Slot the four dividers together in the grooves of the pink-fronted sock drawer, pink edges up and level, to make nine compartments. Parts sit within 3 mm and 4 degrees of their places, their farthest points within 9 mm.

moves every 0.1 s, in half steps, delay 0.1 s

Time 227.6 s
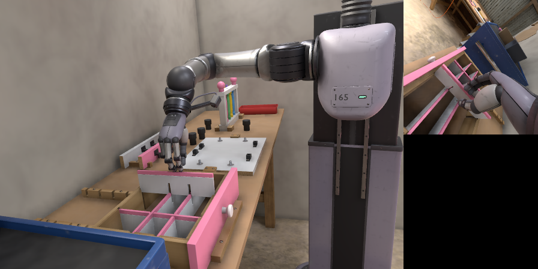C516 R483558402501600502466502406019t513523605i520554605m505555605r492534555e507509495

R502516501i499501500
R500516500
R500516500
R501514498502502501500i500502500
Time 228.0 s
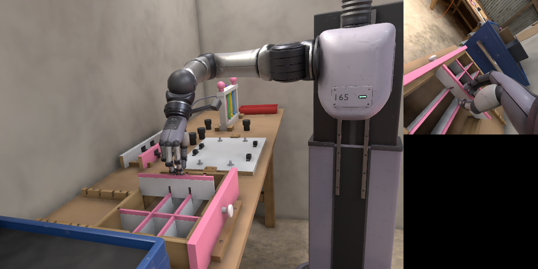C516 R484561402501600502466502406019t513523605i520554605m505555605r492534555e507509495

R502516499
R502516499
R502516501
R500516500
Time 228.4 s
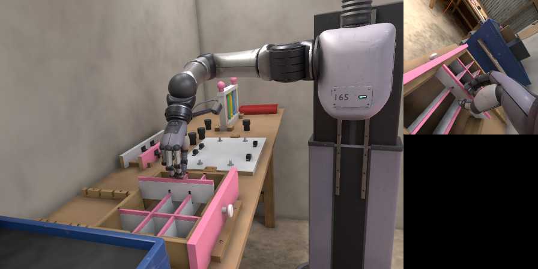C516 R484563402500600503466503406019t513523605i519555605m505555605r492534555e507509495

R501516498i501501501
R501516498m499501500
R501516498
R500518500
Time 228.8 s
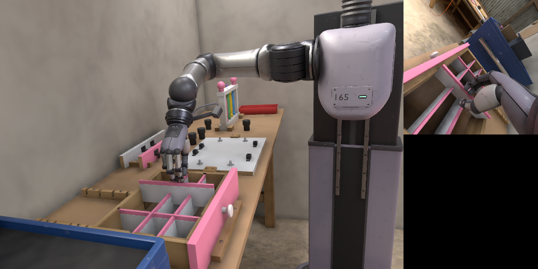C516 R484565402500600502466502406019t513523605i520554605m505555605r492534555e507509495

R500516500
R502514501m501499500
R502514501
R502516501
